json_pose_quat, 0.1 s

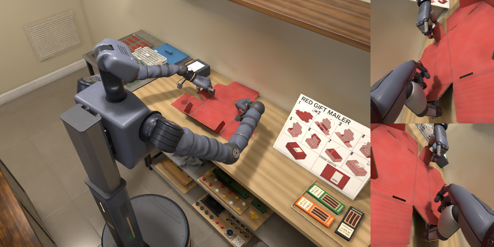R 680 -197 832, 31 13 -94, 36 90 24, 29, tips 16 16 107, 16 77 107, 7 43 74, -10 41 66, -21 40 59. L 700 52 833, 29 -17 -94, -22 95 -24, 29, tips 16 -16 107, 16 -78 107, 6 -43 74, -10 -40 66, -22 -39 59. Base. Camera -437 -774 1975, 53 48 -70, 63 -77 -5
{"right": {"position": [0.680, -0.197, 0.832], "rotation": [0.143, 0.199, 0.965, 0.095], "gripper": 0.029, "thumb": [0.016, 0.016, 0.107], "index": [0.016, 0.077, 0.107], "middle": [0.007, 0.043, 0.074], "ring": [-0.010, 0.041, 0.066], "little": [-0.021, 0.040, 0.059]}, "left": {"position": [0.700, 0.052, 0.833], "rotation": [0.137, -0.125, 0.977, -0.105], "gripper": 0.029, "thumb": [0.016, -0.016, 0.107], "index": [0.016, -0.078, 0.107], "middle": [0.006, -0.043, 0.074], "ring": [-0.010, -0.040, 0.066], "little": [-0.022, -0.039, 0.059]}, "base": [0.000, 0.000, 0.000]}

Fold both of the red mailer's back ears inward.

{"right": {"position": [0.682, -0.176, 0.844]}, "left": {"position": [0.697, 0.031, 0.845], "rotation": [0.137, -0.126, 0.977, -0.105], "thumb": [0.017, -0.016, 0.107], "little": [-0.022, -0.039, 0.060]}}
